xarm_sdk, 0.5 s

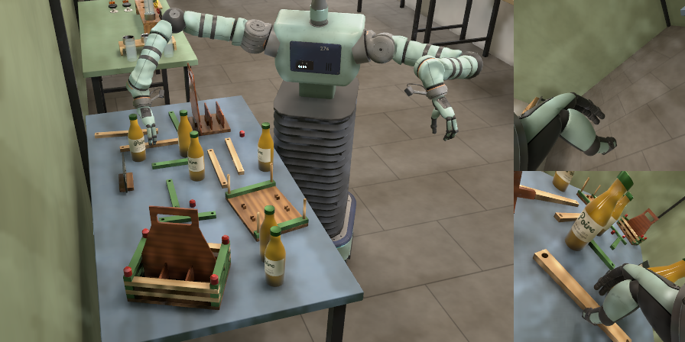R 479 -524 32, 0 0 -100, 86 50 0, 34, tips 13 16 105, 18 63 105, 3 63 105. L 472 445 162, 0 0 -100, -70 -72 0, 34, tips 13 -16 104, 18 -63 106, 3 -63 105. Base. Camera 2094 238 1019, -82 -19 -54, -22 97 -1
right.set_servo_cartesian([478.8, -523.9, 31.6, -180.0, 0.1, 120.1])
right.set_gripper_position(359)
right.move_thumb(12.7, 16.2, 104.5)
right.move_index(17.8, 62.8, 105.2)
right.move_middle(3.2, 62.8, 105.4)
left.set_servo_cartesian([471.9, 444.9, 162.2, 179.9, 0.0, -44.1])
left.set_gripper_position(363)
left.move_thumb(12.9, -15.8, 104.3)
left.move_index(17.6, -62.7, 105.7)
left.move_middle(3.3, -62.8, 105.3)
base.move(0.0, 0.0, 0.0)

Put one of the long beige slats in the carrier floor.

right.set_servo_cartesian([478.6, -524.5, 13.2, -180.0, 0.2, 120.1])
right.set_gripper_position(195)
right.move_thumb(12.8, 23.6, 104.6)
right.move_index(17.8, 55.1, 105.1)
right.move_middle(3.2, 52.4, 105.5)
left.set_servo_cartesian([471.7, 444.8, 162.4, 179.8, -0.1, -44.1])
left.set_gripper_position(364)
left.move_thumb(12.8, -15.2, 104.2)
left.move_index(17.6, -62.8, 105.7)
left.move_middle(3.3, -62.9, 105.3)
